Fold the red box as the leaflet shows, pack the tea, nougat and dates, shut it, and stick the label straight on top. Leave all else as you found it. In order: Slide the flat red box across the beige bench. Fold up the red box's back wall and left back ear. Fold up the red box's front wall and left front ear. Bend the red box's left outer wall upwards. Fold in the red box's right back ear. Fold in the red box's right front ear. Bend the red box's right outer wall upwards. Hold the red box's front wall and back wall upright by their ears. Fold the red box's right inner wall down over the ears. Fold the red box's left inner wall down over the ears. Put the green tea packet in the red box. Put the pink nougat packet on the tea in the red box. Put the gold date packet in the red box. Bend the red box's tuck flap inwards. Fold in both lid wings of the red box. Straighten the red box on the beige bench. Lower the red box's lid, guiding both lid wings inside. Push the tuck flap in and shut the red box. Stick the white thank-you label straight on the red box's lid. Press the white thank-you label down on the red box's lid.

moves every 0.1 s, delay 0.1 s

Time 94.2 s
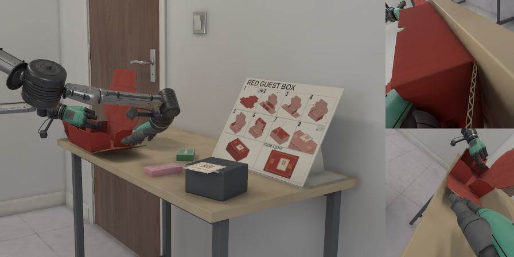C510 R466591613494599510447488584028t555604574i527643598m504651606r483645597l460623585e412530555 L411588726578536551444502583000t514460624i517448626m506448624r490457556l478459551e284563692

Ri500501498
R499506503499500500500i500501498
R498517505498500499500
R496523508498500499500e499504507
R496522509498500499500
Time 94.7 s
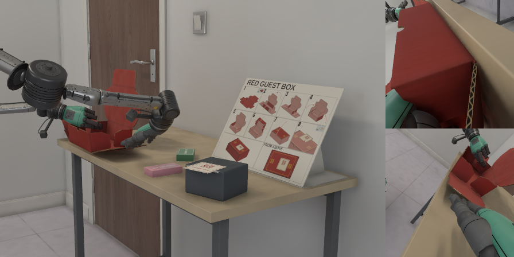C510 R465596614495600508447491585027t555604574i526641600m504651606r483645597l460623585e412531557 L411588726578536551444502583000t514460624i517448626m506448624r490457556l478459551e284563692

R494516512
R490511518501500501500m500499500
R487505523504500502500
R485502525504500502500m500504495
R485497525503500502500 L498509498
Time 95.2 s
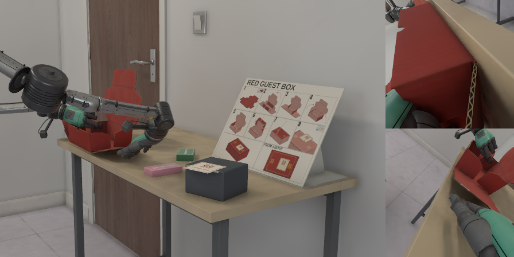C510 R460602623494599510448488584025t555604574i526641600m504647609r483645597l460623585e410535560 L411588726578536551444502583000t514460624i517448626m506448624r490457556l478459551e284563692

R487490523502500501500 L498510498
R489484521 L497511497502501497500
R490482519 L497512496
R489482520m500499500 L496513496
R488484522 L496514495502502496500
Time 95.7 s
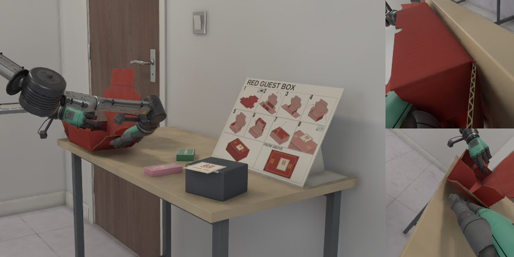C510 R453595634493599512448486584027t555604574i526641600m504650606r483645597l460623585e410535559 L411588726578535552444502583000t514460624i517448626m506448624r490457556l478459551e284563692

R487488523m500504495e502497501
R488492522m500506493 L497515494
R490495519
R491499517
R498499506
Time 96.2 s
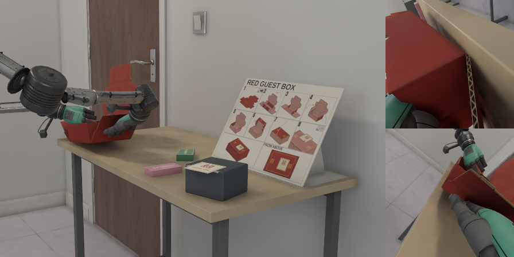C510 R446590644493599512448486584027t555604574i526641600m504650606r483645598l460623585e410535561 L410588727579533552446496584000t516460624i517448626m506449623r490457556l478459551e283563693

R508498489m500504494
R517496475m500504494
R521496468
R523495465m500500499
R524495463
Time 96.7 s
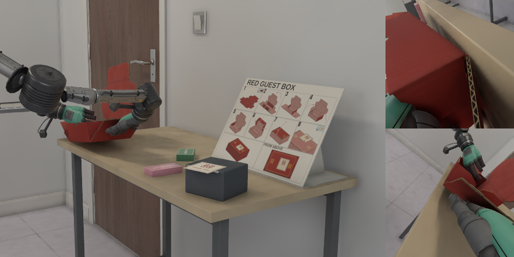C510 R452588634493599513448485584027t555604574i526641600m504651605r483645597l460623585e411532556 L410588727579533552446496584000t516460624i517448626m506449623r490457556l478459551e283563693

R525494463m500499500
R524492464m500505494
R518492473
hold
R502499499
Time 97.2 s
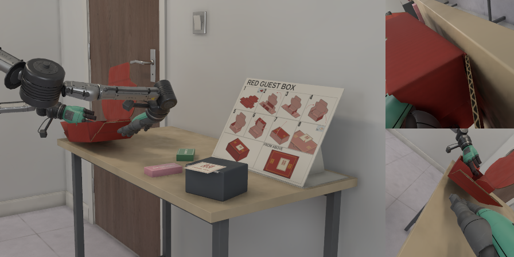C510 R463584617493599513448485584027t555604574i526641600m504651606r483645597l460623585e412529553 L410588727579532552446495584000t516460624i517448626m506449623r490457556l478459551e283563693

Rm500499500
hold
hold
Rm500505493
R502502502
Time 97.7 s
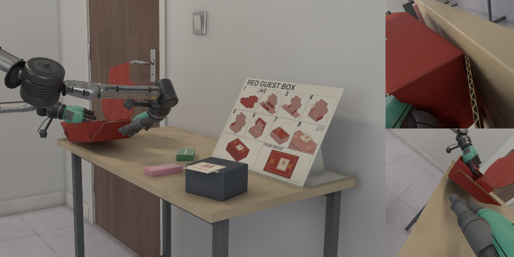C510 R463584617493599512448486584025t555604574i526641600m504647609r483645597l460623585e412529553 L410588727579532552446495584000t516460624i517448626m506449623r490457556l478459551e283563693

hold
hold
hold
Rt504498501i500501499
Rt519481511i500493507m500497502r500491508l500498501
R501501502t521453530i499479517m501486510r502453523l502478515
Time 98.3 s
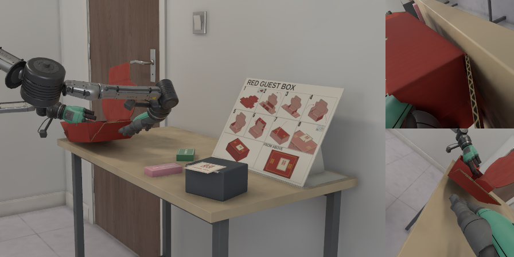C510 R463584617493599512448486584028t558602575i526641600m504650607r483644598l460623586e412529554 L410588727579532552446495584000t516460624i517448626m506449623r490457556l478459551e283563693

Rt499425543i498469522m502471516r505410505l511438513
Rt456411539i498477514m502463513r507413464l517423484
Rt442431521i499484508m501473507r506448450l514445462
Rt460463504l510480466
Rt484482497r500498490l505498485
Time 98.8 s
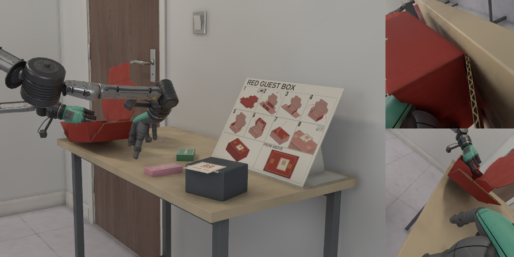C510 R463584617493599512448486584088t537505626i524607624m506610625r490542580l475541578e412529554 L410588727579532552446495584000t516460624i517448626m506449623r490457556l478459551e283563693

Rt491492498m500499500r500500494l502500494
R499502505501499501500t494506500i500494501m500494500l501501496 L498514491
R496504512503499502500t496512501i500489501m500489500 L499513490
R493506518504498503500t499514501i500488501m500489500 L500511490
R491507520505498504500i500489500m500489500e501504509 L501510490
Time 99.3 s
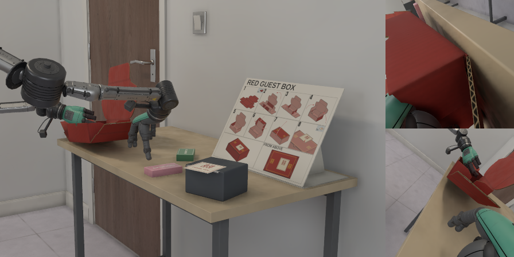C510 R462585619491599514447483583090t516495624i524599626m506601626r490540566l479539560e412530555 L410588727579533552446496584000t516460624i517448626m506449623r490457556l478459551e283563693

R491507520505498504500i500489500m500488500e500504510 L501509491
R491506518505498503500i500490500m500488500
R493505515504499503500t500501498i500490500m500488500 L499510493
Rt500507499i500496500m500495500 L498511493
R499501503501500500500t500510500i500497500m500496500 L498512494
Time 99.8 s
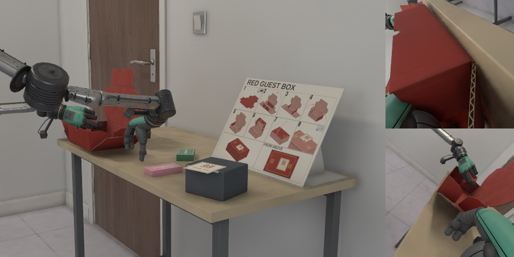C510 R457588629484596523446472579059t515505625i524580626m506580626r490540566l479539560e412532561 L411588725578534552445500583000t515460624i517448626m507448624r490457556l478459551e284563692

Rt500502500i500497499m500497499 L498512494
Rt500510499i499492499m500493498r500501498l500500498
R501501501t500503500i500499500m501500500r500501500l500500499
Rt500508499i500498500m500498500
Rt500499500i500504500m500503501r500500501l500500501
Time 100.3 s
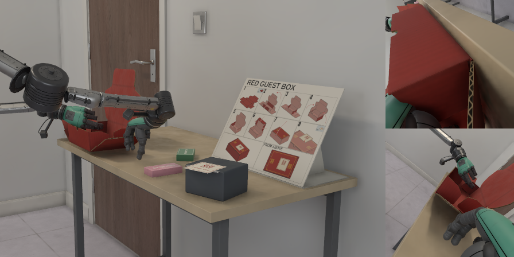C510 R457588629485596523446472579044t515516624i524575625m507576625r490541565l479539559e411533560 L411588725579533552446497584000t515460624i517448626m507448624r490457556l478459551e284563692

R497501506502500502500
R490503514506500505500
R486502521509500507500
R486499524509500507500
R487493523506500504500
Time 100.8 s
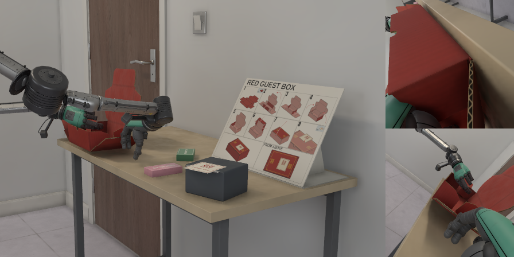C510 R452588636478592532448461576047t515516624i523578625m506577625r490541566l478539560e410536564 L411588725579532553446496584000t515460624i517448626m507448624r490457556l478459551e284563692

R489486521
R490480519
R490477519498500499500
R489477521496500498500m500501500
R488478522495500497500e504492498
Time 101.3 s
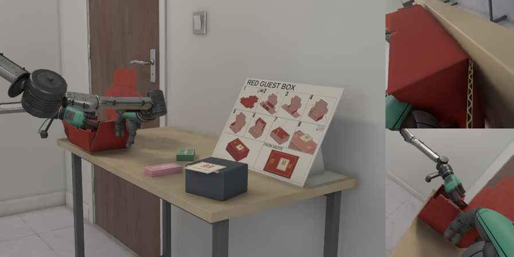C510 R446579646476591534449459575047t515516624i523578625m506578625r490541566l478539560e410536562 L411588725579532553446496584000t515460624i517448626m507448624r490457556l478459551e284563692

R487481524e504493501
R486484526
R485489529
R484494530502500501500
R484499529504500502500
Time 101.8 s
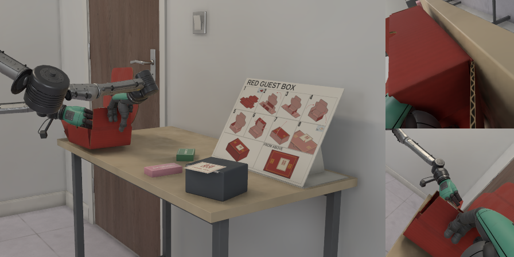C510 R439571657478593531448463577048t515515624i523578625m506578625r490541566l478539560e411534564 L411588725579533552445499584000t515460624i517448626m507448624r490457556l478459551e284563692

R485506527504500503500
R488511523
R490513519
R493510513
R496506508m500503501
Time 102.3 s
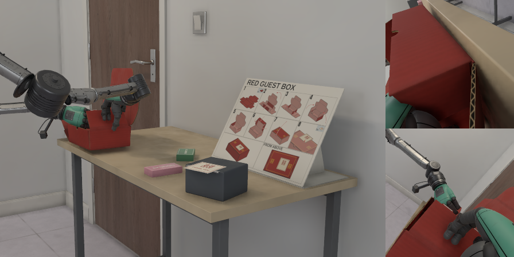C510 R431574670475590535449457575045t515515624i523576625m506576625r490541566l478539560e409538572 L411588725579534552445499584000t515460624i517448626m507448624r490457556l478459551e284563692

Ri501503501m500504501
hold
R501502501m500504501
hold
R500502502499500500500i500502500
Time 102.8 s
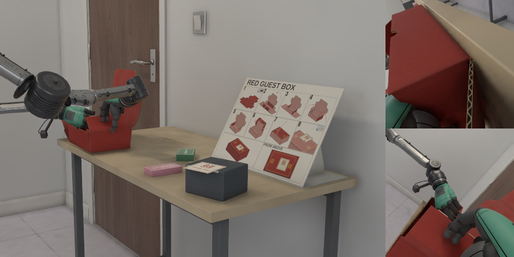C510 R431574671476590535449457575047t515515624i524578626m506578625r490541566l478539560e409539572 L411588725579532553446495584000t515460624i517448626m507448624r490457556l478459551e284563692

R498505503497500498500
R496509506494500496500m500503501
R495512507491500494500
R496513506488500492500
R497513505485500491500i500499500
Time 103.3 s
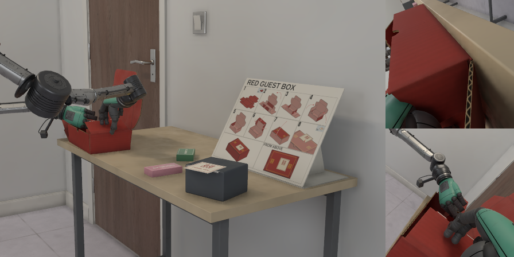C510 R429578672482595527447468578048t515515624i524579625m506578625r490541566l478539560e409537574 L412588725579532553446495584000t515460624i517448626m507448624r490457556l478459551e284563692

R498512504484500490500e507488510
R498513504484500489500e507487512
R499513505483500489500i500499500e505489515
R499512505483500489500e504490518
R499510505484500490500
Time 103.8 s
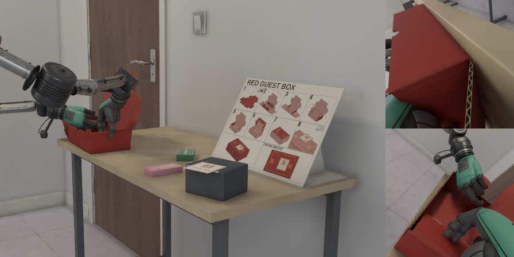C510 R428584673500600499444501583049t515515624i524578625m506581626r490541566l478539560e412532581 L412588725579532553446495584000t515460624i517448626m507448624r490457556l478459551e284563692

R499506504488500492500m500498500
hold
Rm500497499
hold
hold
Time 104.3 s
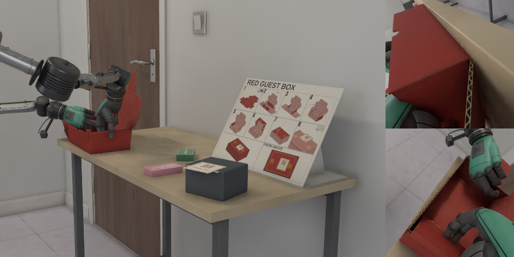C510 R428586674509599486445517581048t515515624i524578625m506579626r490541566l478539560e412530585 L412588725579532553446495584000t515460624i517448626m507448624r490457556l478459551e284563692

Rm500498500
R501502501499500499500t500502500m500499500
R500503502495500497500t500505500m500499500
R498505503491500494500m500500499
R498507504490500494500t500504500m500501500
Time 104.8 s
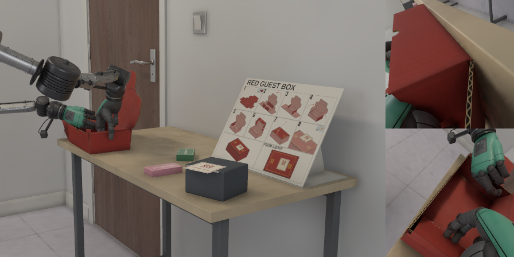C510 R428586674514597480445525580044t515519624i524578625m506578625r490541566l478539560e412529588 L412588725579532553446495584000t515460624i517448626m507448624r490457556l478459551e284563692

R499508503492500495500t500503500m500501500
R501507501495500497500t499503500
R501507500497500498500t499503500
R501506500t500503500
R501506500t500503500i500497500m500498500
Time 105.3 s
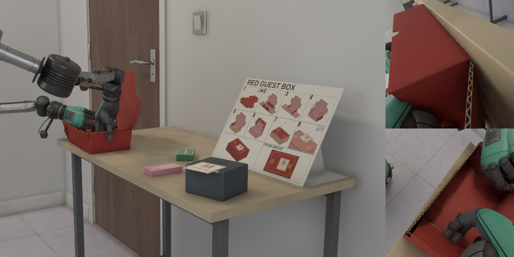C510 R428589674519594472447534578041t515522624i524578625m506579625r490541566l478539560e412528592 L411588725579532553446495584000t516460624i517448626m507448624r490457556l478459551e284563692

R502505499500500500500t501505499i499496500m500497500r500500499l500500499
R502505497501500501500r500500498l500500498
R503504497501500501500
R503503497501500501500r500500498
R503502497501500501500t500501500i500496499m500497499l501500499
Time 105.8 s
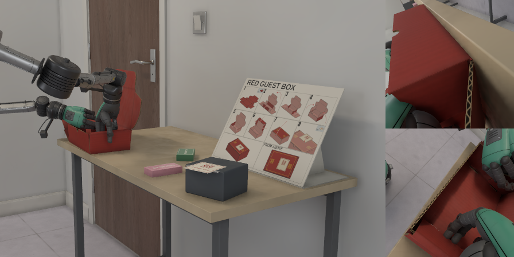C510 R428590673518595473447532578036t516526623i523577625m506578625r490541564l478539558e412529590 L411588725579532553446495584000t516460624i517448626m507448624r490457556l478459551e284563692

R504502497502500502500t500502500i500497500m500498500 L497513495493499495500
R504502497t500501500
R504502497501500501500
R503503498501500501500m500497499
R503503498502500501500i500495499
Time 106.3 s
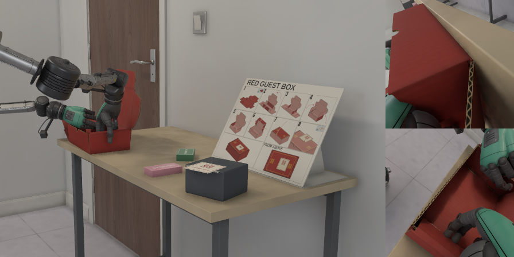C510 R428589672515596477446528579036t516528623i524579626m506579626r490540563l479539557e412529588 L411588725579532553446495584000t516460624i517448626m507448624r490457556l478459551e283563692

R503502498502500501500
R503502498501500501500
R503501499501500501500
R503501499
hold
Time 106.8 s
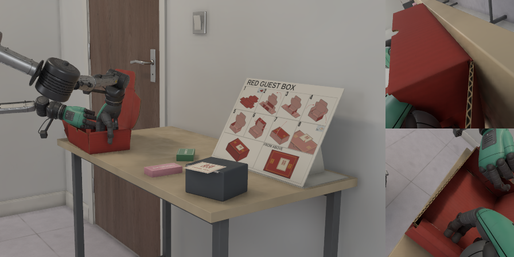C510 R428590672513597480445524580036t516528623i524579625m507579625r490540563l479539557e412530586 L411588725579532553446495584000t516460624i517448626m507448624r490457556l478459551e283563692

R503501499500500501500
hold
Ri499495500
R503501499500501500500
hold
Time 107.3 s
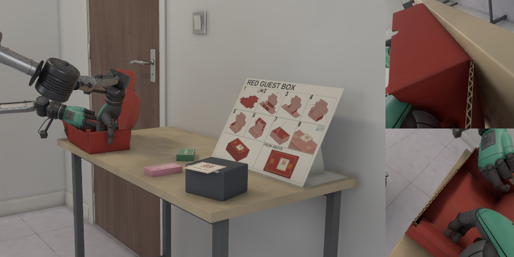C510 R429590672512597481445523580036t516528623i524579626m507579625r490540563l479539557e412530586 L411588725579532553446495584000t516460624i517448626m507448624r490457556l478459551e283563692

hold
R503501500500500500500
hold
hold
hold
hold
hold
hold
hold
R502501500
hold
hold
hold
hold
hold
hold
hold
hold
hold
hold
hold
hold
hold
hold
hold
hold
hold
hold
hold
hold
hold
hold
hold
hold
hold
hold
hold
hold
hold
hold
L498513496
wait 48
R500502503497500498500
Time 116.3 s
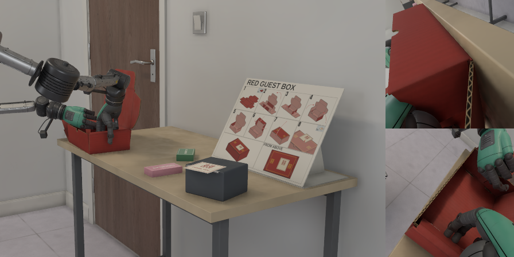C510 R429590672512597481445523580036t516528623i524579626m507579625r490540563l479539557e412530586 L411588725579532553446495584000t516460624i517448626m507448624r490457556l478459551e283563692

R499503505493500496500t500499500
R498503506492500495500t500495500i500496499m500498500r500500501l500500501
R499503506494500495500t499492501i500498500r500500502l500500502
R500502504497500497500t499492501m500499501
Rr500500502
